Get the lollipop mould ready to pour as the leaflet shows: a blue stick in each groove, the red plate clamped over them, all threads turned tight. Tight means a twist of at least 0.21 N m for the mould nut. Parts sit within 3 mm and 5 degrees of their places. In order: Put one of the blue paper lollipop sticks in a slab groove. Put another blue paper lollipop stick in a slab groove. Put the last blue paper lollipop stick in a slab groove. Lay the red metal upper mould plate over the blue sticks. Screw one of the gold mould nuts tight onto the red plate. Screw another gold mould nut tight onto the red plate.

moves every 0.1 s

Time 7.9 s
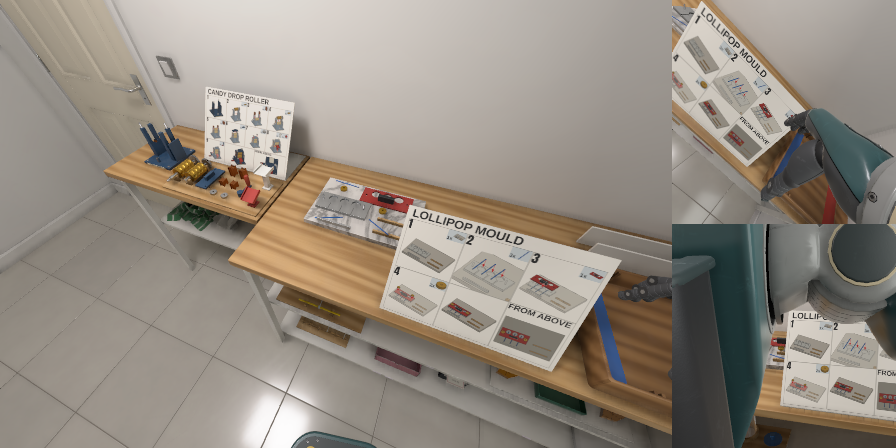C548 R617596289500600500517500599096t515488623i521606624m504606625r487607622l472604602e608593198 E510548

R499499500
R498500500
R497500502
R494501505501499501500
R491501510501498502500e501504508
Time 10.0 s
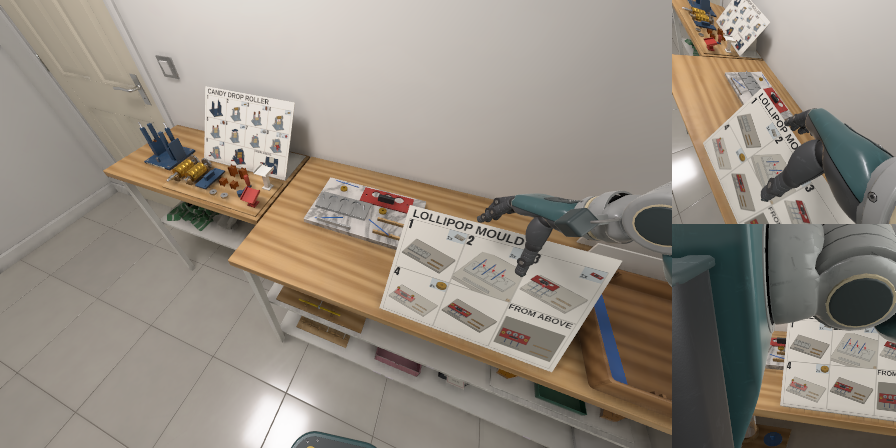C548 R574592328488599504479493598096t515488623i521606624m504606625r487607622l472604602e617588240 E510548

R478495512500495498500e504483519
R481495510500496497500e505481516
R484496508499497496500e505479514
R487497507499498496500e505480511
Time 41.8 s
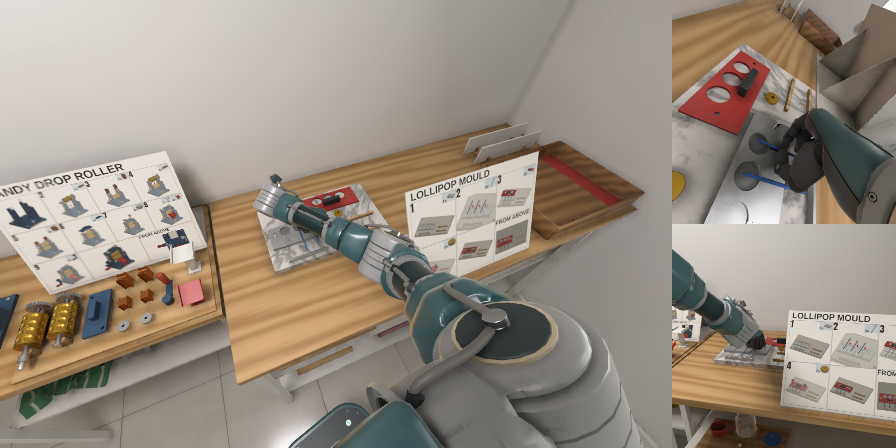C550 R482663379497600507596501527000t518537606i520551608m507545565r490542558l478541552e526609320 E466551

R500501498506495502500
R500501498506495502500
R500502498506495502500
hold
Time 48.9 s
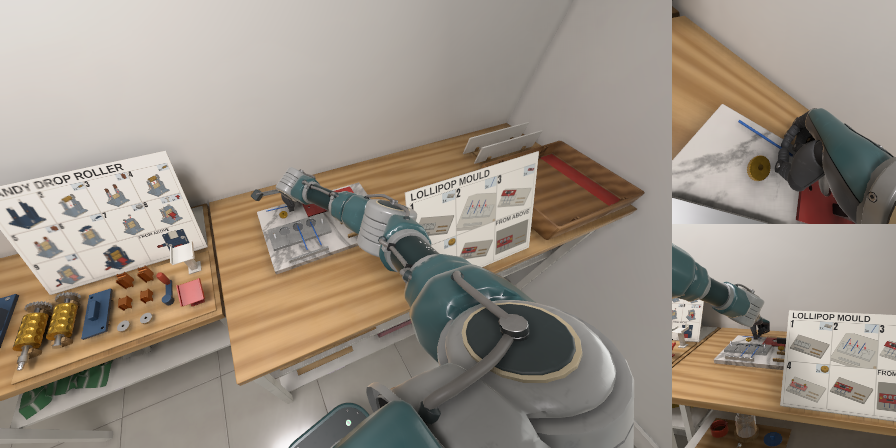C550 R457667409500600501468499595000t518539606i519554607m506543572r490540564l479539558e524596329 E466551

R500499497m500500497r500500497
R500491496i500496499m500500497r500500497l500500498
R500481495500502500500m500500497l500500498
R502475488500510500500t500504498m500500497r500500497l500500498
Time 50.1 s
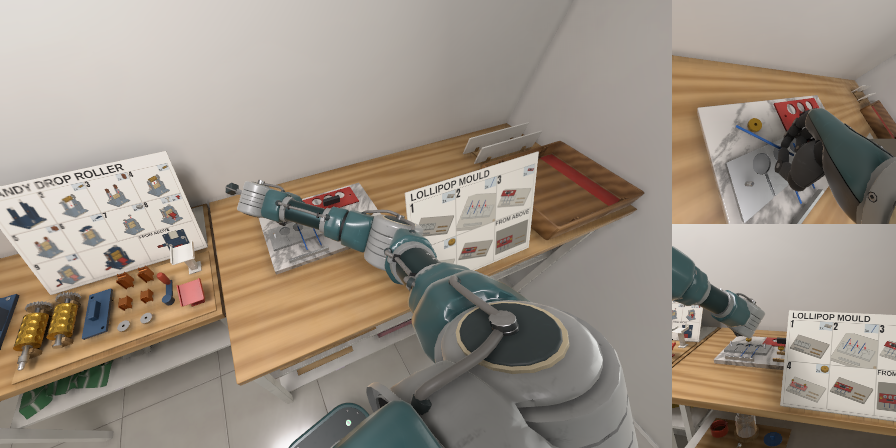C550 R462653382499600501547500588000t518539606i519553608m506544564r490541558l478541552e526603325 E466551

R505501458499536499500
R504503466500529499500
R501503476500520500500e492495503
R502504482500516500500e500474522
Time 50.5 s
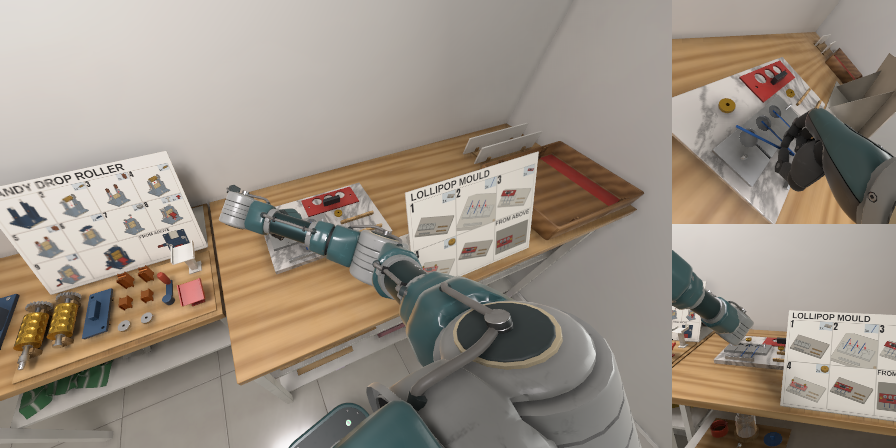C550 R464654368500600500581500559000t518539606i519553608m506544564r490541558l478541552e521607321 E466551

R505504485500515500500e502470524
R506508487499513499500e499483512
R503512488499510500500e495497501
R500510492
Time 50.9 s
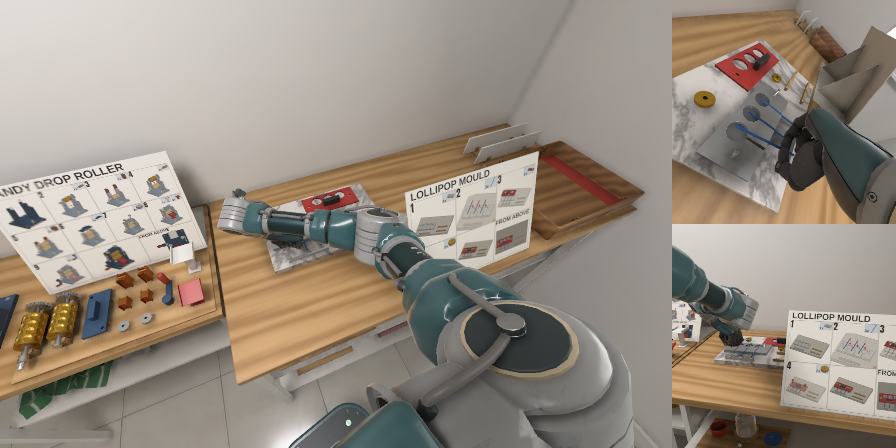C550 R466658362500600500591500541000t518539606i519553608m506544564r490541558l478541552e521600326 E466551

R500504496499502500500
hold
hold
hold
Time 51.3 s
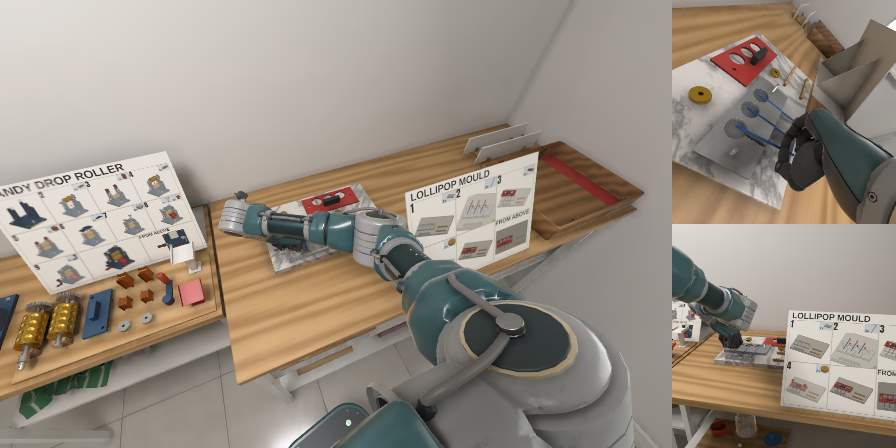C550 R466659361500600499592500540000t518539606i519553608m506544564r490541558l478541552e520600326 E466551

R499501499
R499504500500501500500
R499505500
R499505499501501500500
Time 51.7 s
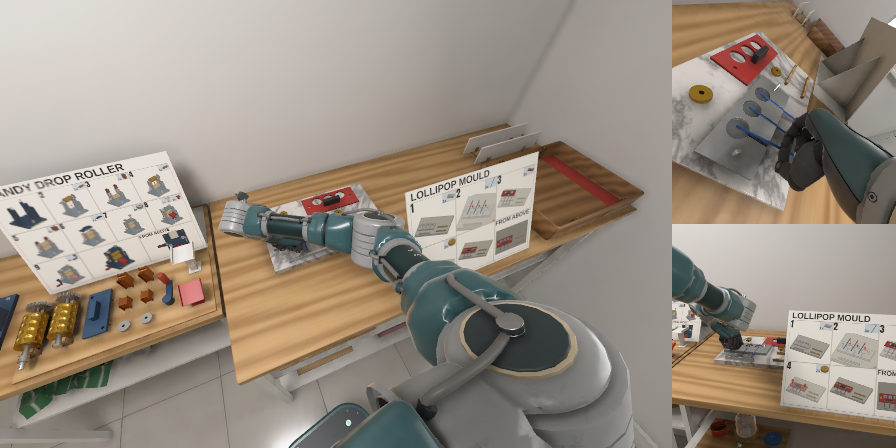C550 R465661361500600499592500539000t518539606i519553608m506544564r490541558l478541552e520600326 E466551

R499505498
R500505498
R500505499
R500505499
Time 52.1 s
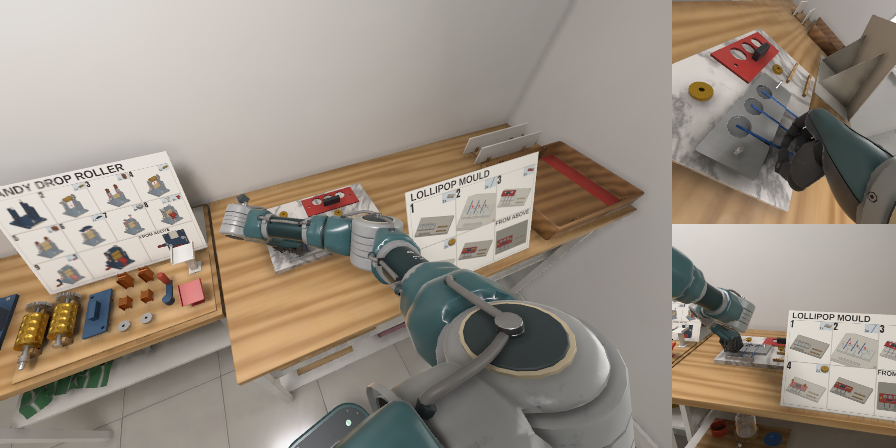C550 R465663361500600500592500538000t518539606i519553608m506544564r490541558l478541552e519601325 E466551

R500505498
R500505498
R500504499
hold
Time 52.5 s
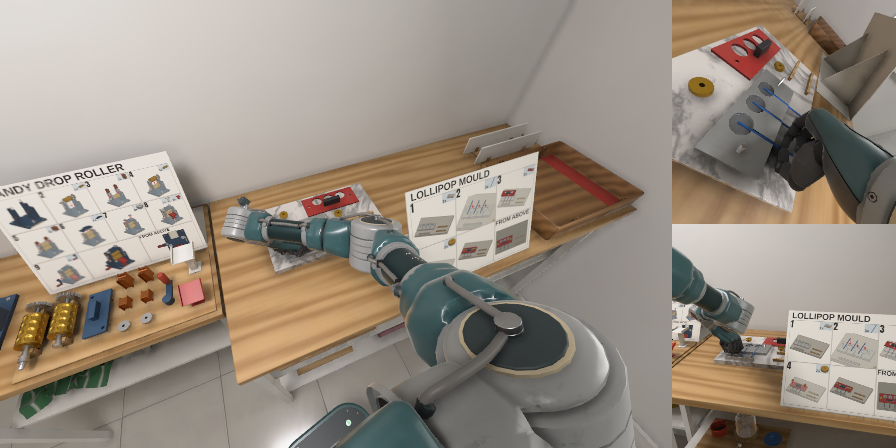C550 R465665361500600500592500538000t518539606i519553608m506544564r490541558l478541552e518602324 E466551

hold
Rt500503499r500501500
Rt500501499i500498499
Rt500499500i500501500r500499500
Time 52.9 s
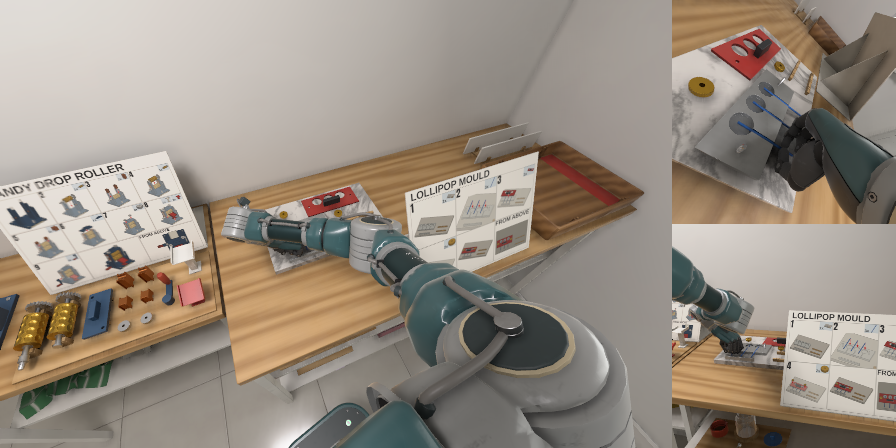C550 R465665361500600500592500538000t518539606i519553608m506544564r490542558l478541552e518602324 E466551

Rr500499500
Rt500498500i500502500
Rt500496500i499505500m500500502r500500501l500500501
Rt500494501i499508500m500499505r500500503l501498503
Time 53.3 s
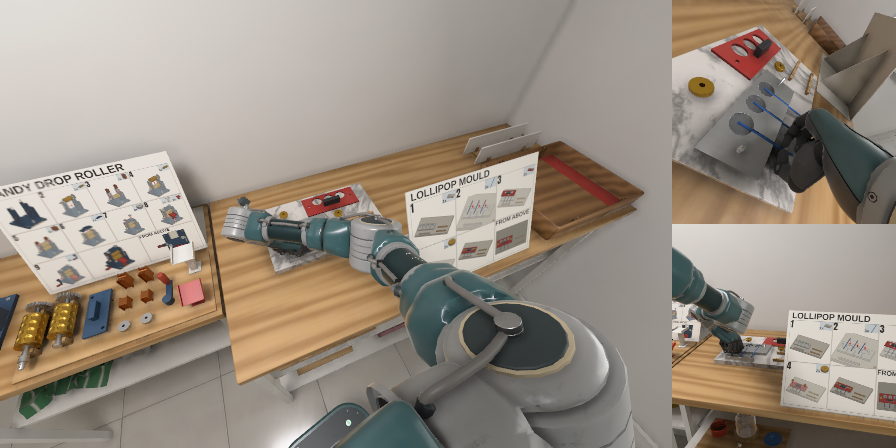C550 R465665361500600500592500538000t518536606i519557608m506544565r490541558l478541552e518602324 E466551

Rt500496500i499506500m500499507r500499504l501498506
Rt500497500m500500506
Rm500500505r500500502
Rm500500502r500500502l500500502
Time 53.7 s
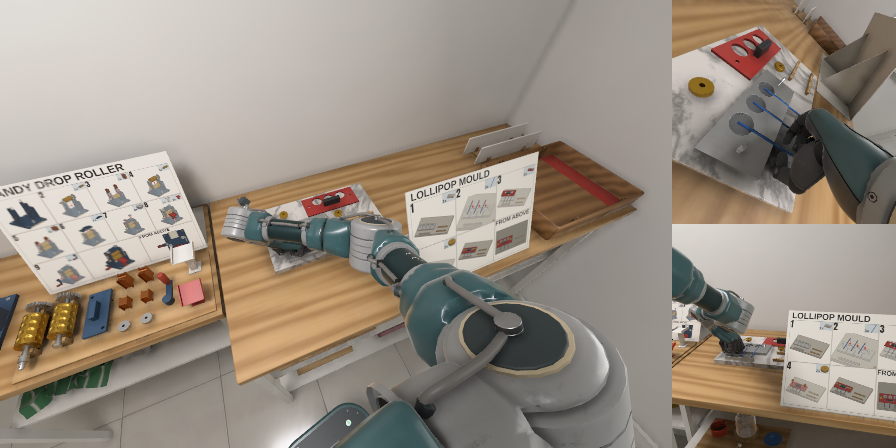C550 R465665361500600500592500538005t518532606i518562608m506543573r490540562l479539558e518602324 E466551

Rm500500502r500500502
Rr500500502
Rr500500502l500500501
Rr500500502
hold
R500489498
R500475498
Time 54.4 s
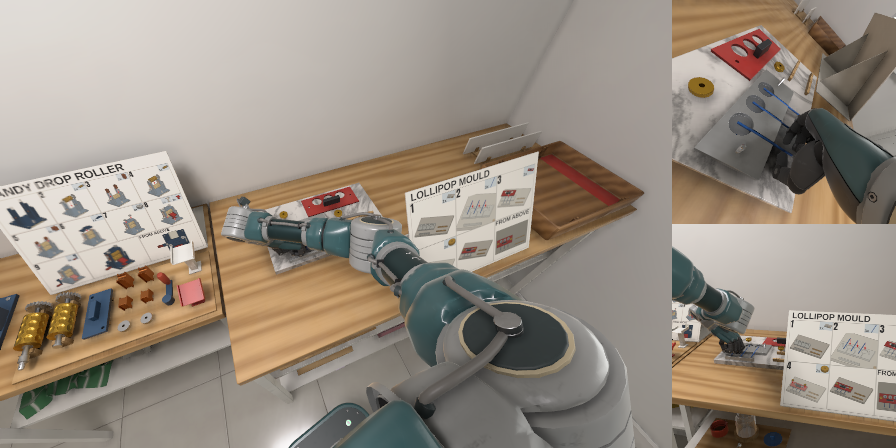C550 R465665361500600500592500538005t518532606i518562608m506543574r490540566l479539560e519602325 E466551

R499475499
hold
R500498498
hold
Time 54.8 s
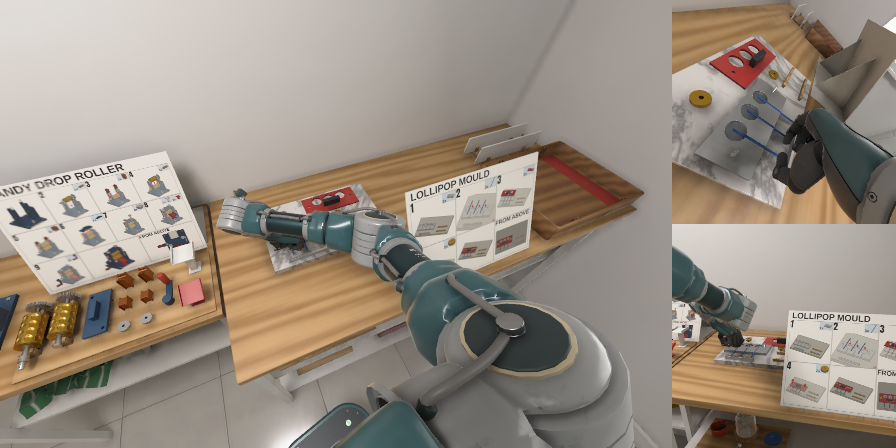C550 R465658361500600500592500538005t518532606i518562608m506543574r490540566l479539560e520600326 E466551

hold
Rt500499502i499502503m500500502
Rt500490511i498513513m499500514
Rt499474518i501529518m498515537
Rt500466515i502536512m498547547
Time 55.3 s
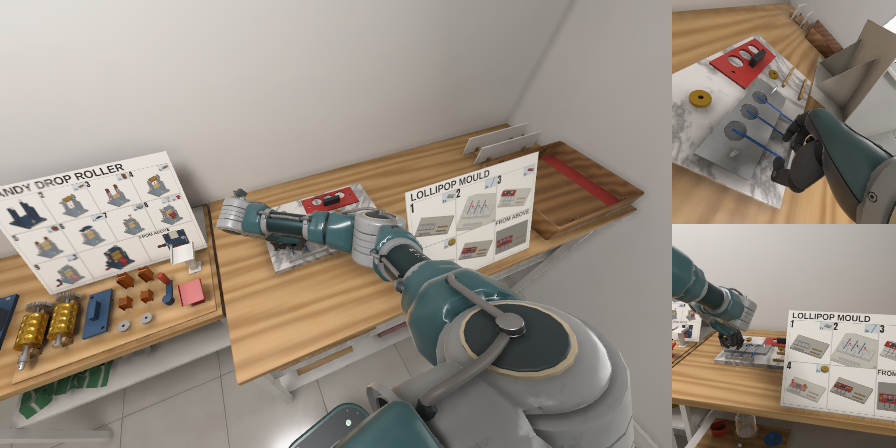C550 R465658361500600500592500538024t518521618i516577622m505544591r490540566l479539560e520600326 E466551

Rt499469506i505526503m499560534
Rt498481499i506512498m502542512
Rt498490498i504505499m502523501
Ri502504499
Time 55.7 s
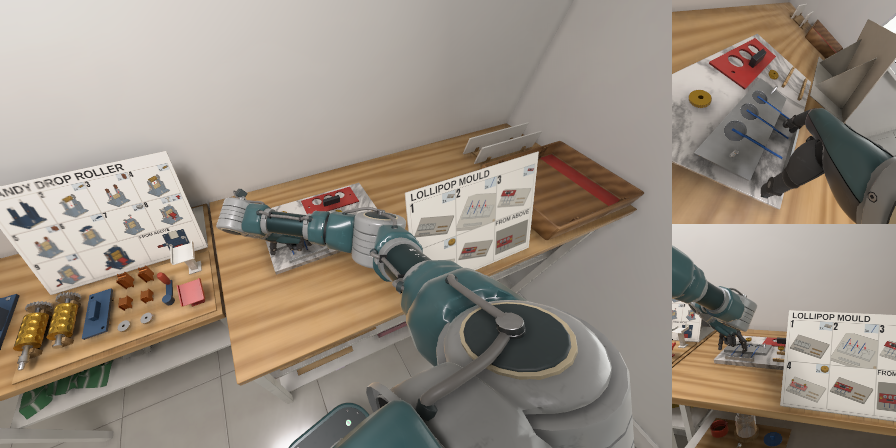C550 R465658361500600500592500538095t516491624i522601626m505600625r490540566l479539560e520600326 E466551

hold
Re499491506
R500499499e499482512
Re499475516
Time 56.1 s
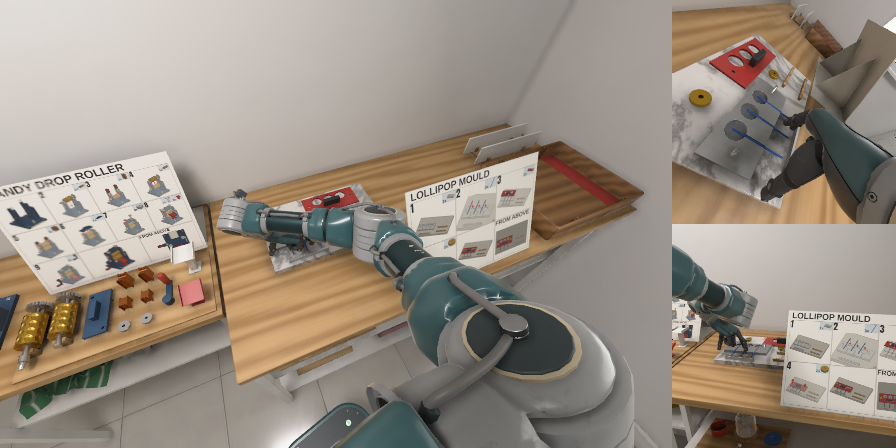C550 R465658361500600500592500539096t515488623i523605625m506607626r490540566l479539560e520597328 E466551

R500499500e497474515
Re496473514
Re495473512
R500498499e493472511
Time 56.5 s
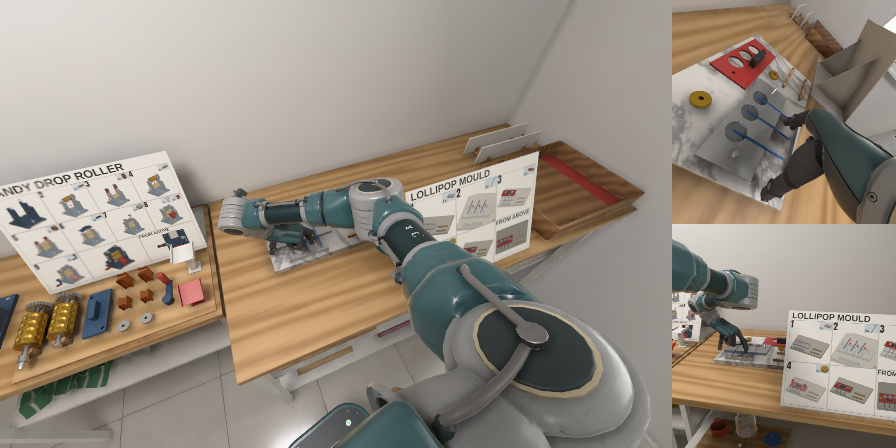C550 R465658361500600500592500539096t515488623i523605625m506607626r490540566l479539560e519586334 E466551

R500498500500501501500e491472510
Re490472508
Re487472506
R500498499e484472505
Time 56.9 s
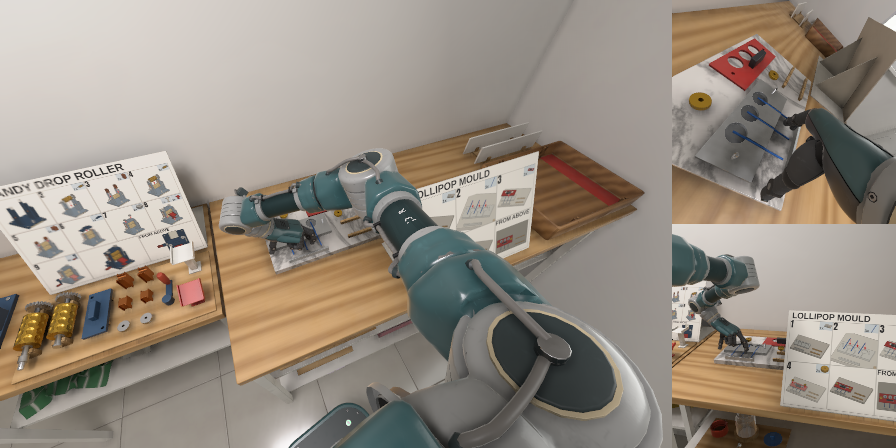C550 R465658361500600500592500538096t515488623i523605625m506607626r490540566l479539560e515574337 E466551

Re484472503
R499498499e482473501
Re481475499
R499498500e481476497
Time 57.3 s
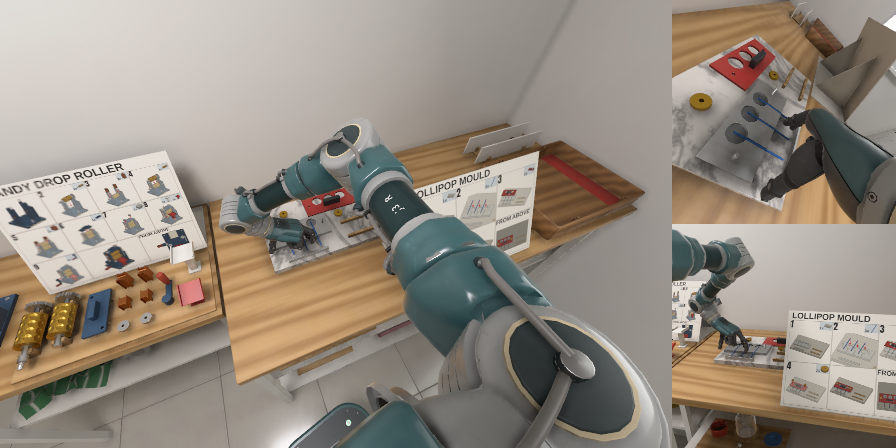C550 R465658361500600500592500538096t515488623i523605625m506607626r490540566l479539560e508562338 E466551

Re478476495
Re475475492
R499498499e475477491
R499497499e481484492
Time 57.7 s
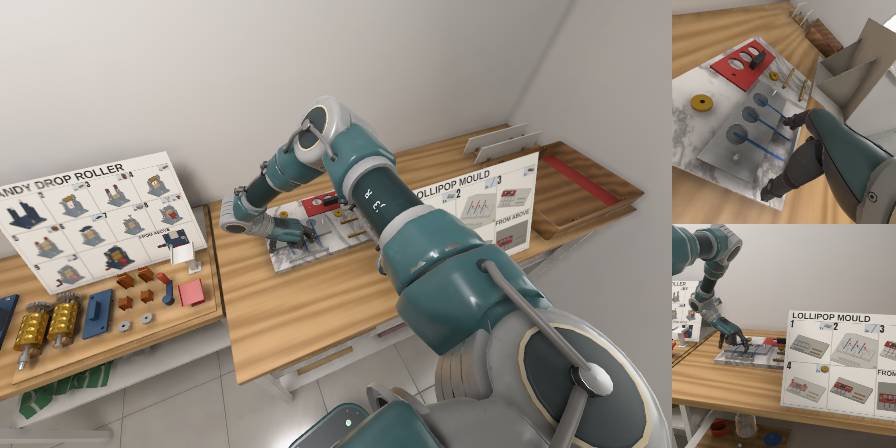C550 R465658361500600500592500538096t515488623i523605625m506607626r490540566l479539560e498552335 E466551

R500498499500500500500e491493496
hold
hold
hold
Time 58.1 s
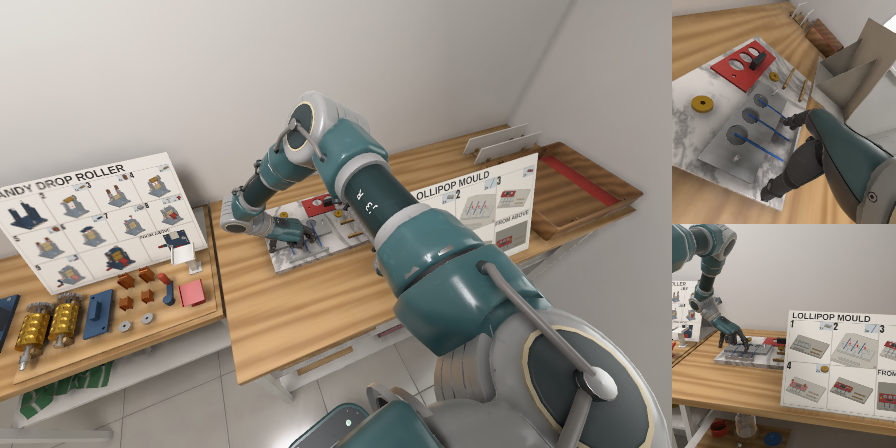C550 R466658361500600500592500538096t515488623i523605625m506607626r490540566l479539560e496551334 E466551

R503493504500494500500t500505502i500498501m500499500e507499504
R508488511500487500500t500511502i500493501m500493500e519493508
R515486521500478500500t500511501i500488501m500488500e533494513
R519489529500472500500t500512500i501489500m500489500e545500515
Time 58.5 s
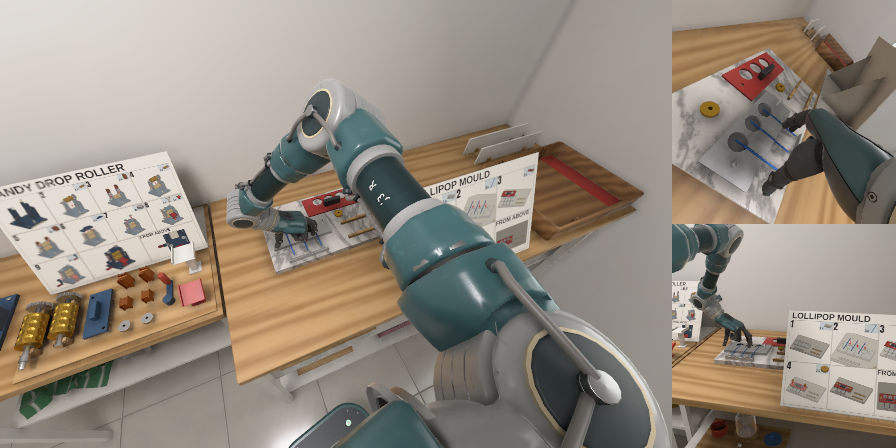C550 R469654367500600499584500554087t515496625i523597626m506600626r490540566l479539560e504548337 E466551

R522491534500468499500i501490500m500489500e552504514
R522493535500466499500i500490500m500489500e557507511
R522495535500464500500t500503499i500489500m500488500e559510508
R523497536500464500500t500508500i500490500m500488500
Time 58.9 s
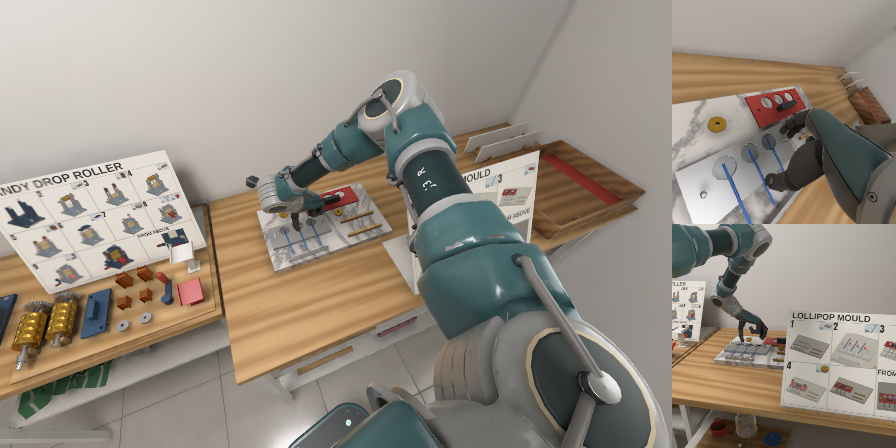C550 R477650382500600499550501587065t515505625i524583626m506585626r490540566l479539560e526549342 E466551

R523498536501464500500t500511500i500489500m500488500
R522499536501464500500t500509500i500495500m500489500
R522500536500465500500t500510500i500494500m500494500
R522502536500466501500t500502500i500498500m500499500
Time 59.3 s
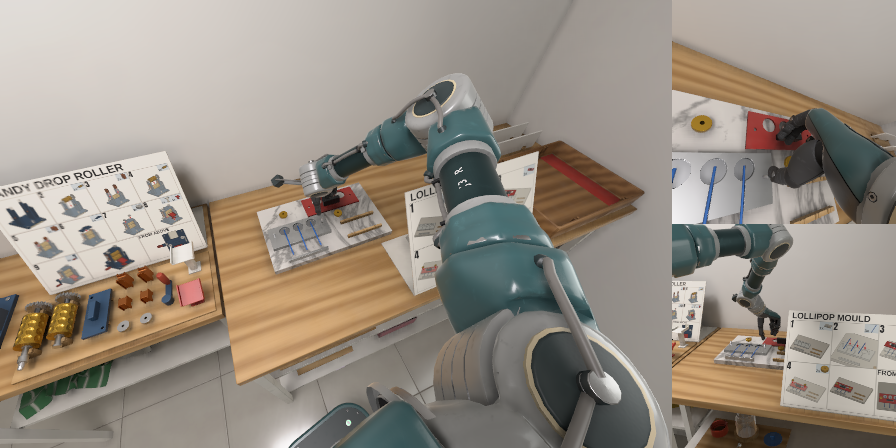C550 R485651398501600499501501600041t515516625i524574626m506572626r490540566l479539560e542549342 E466551

R520504532500469501500t500509498i499492498m500495498r500500499l500500499
R517506527501474501500t500502500i500498500m500498500r499500500l501500500
R511509519502482501500t500503500i500498500m500498500
R506512511501489500500t501513497i500494499m500494498r500500499l500500499e521542493
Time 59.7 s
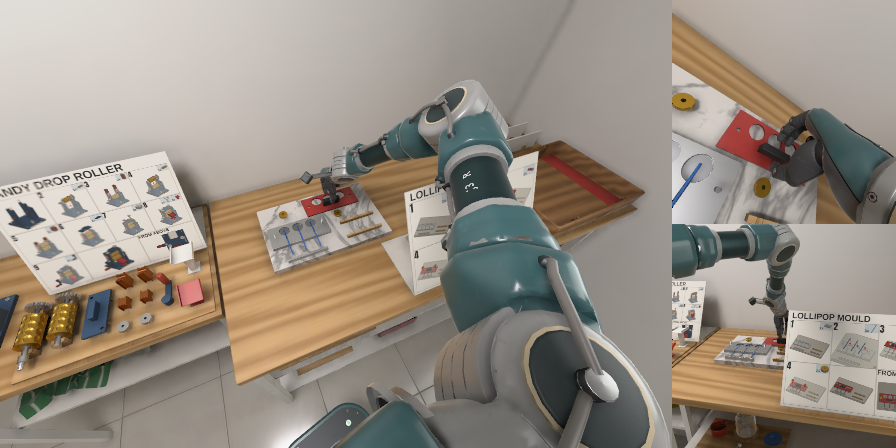C550 R491653409500600499466501594033t515522624i523569625m506569625r490540565l479539559e545551342 E466551

R503509503t500502500i500501500m500501500r500500501l499500500e523541493
R507504502500499500500l500500501e516525494
Rr500500501l501500501
Rl501500500
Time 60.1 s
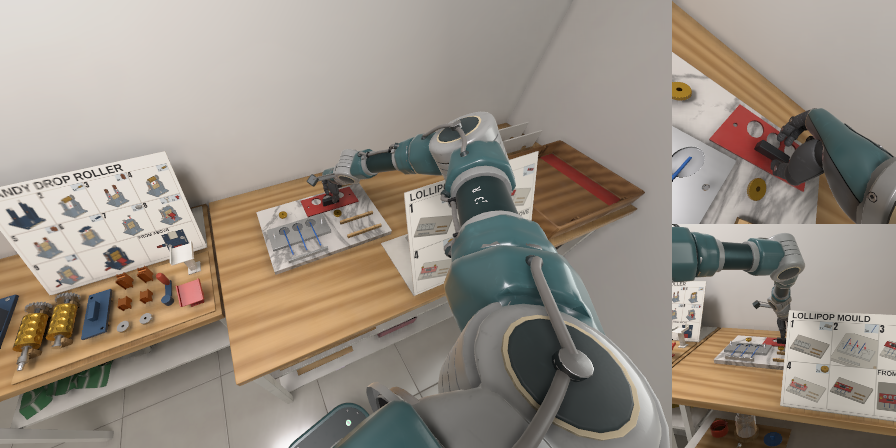C550 R493656411500600500460500592031t515524624i524570625m506570625r490540566l479539560e551561340 E466551

hold
hold
R500499497
R500499496
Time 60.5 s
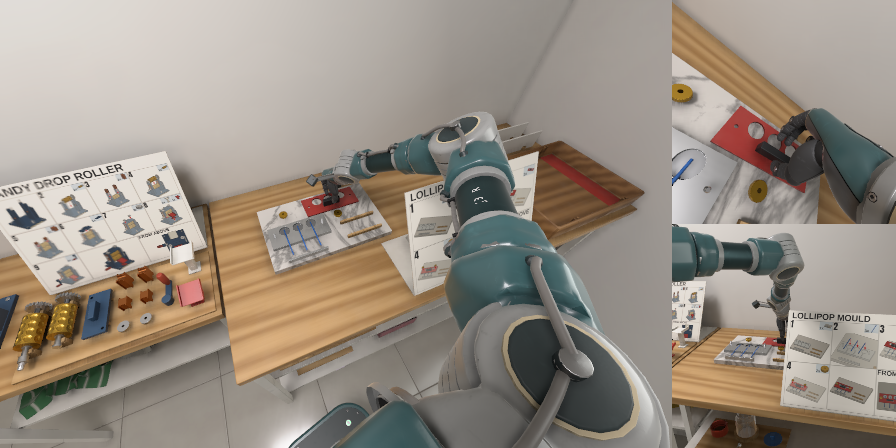C550 R492656411500600500460500592032t515523624i524570625m506570625r490540566l479539560e552561340 E466551

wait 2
R499499498
hold
R499500497
R498502496
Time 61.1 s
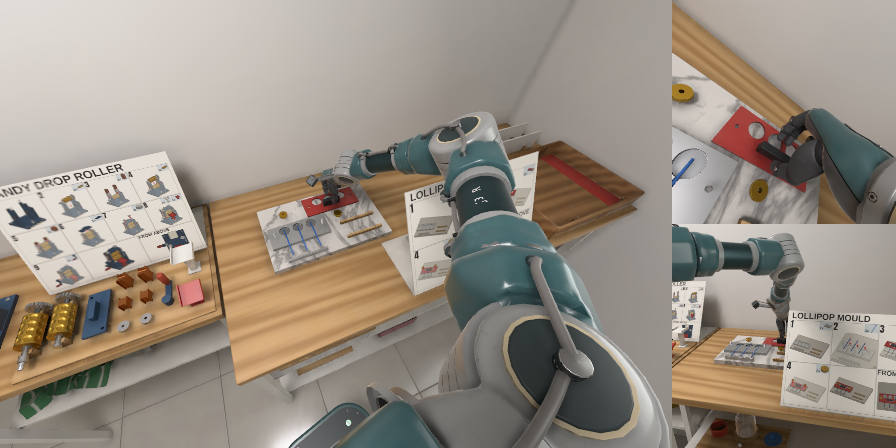C550 R492656411500600500460500592032t515523624i524570625m506570625r490540566l479539560e552561340 E466551

R497504496
R498505497501500500500
R499505498
R500505498
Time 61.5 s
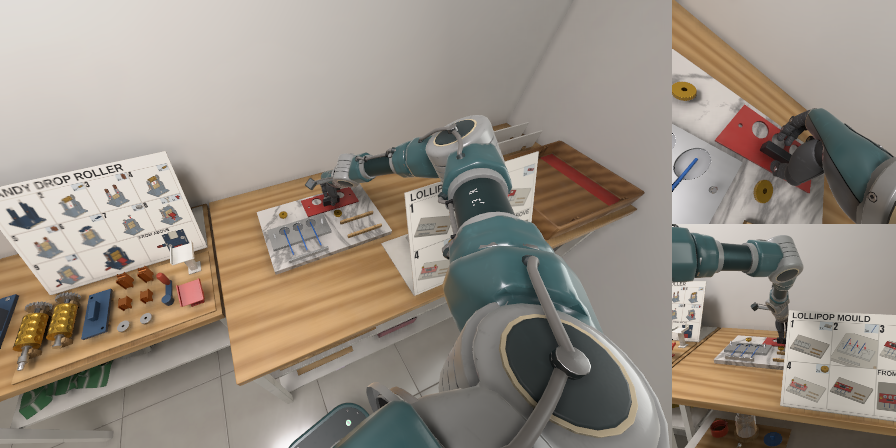C550 R492659411500600500460500592032t515523624i524570625m506570625r490540566l479539560e551563340 E466551

R500505498
R501504498
hold
hold
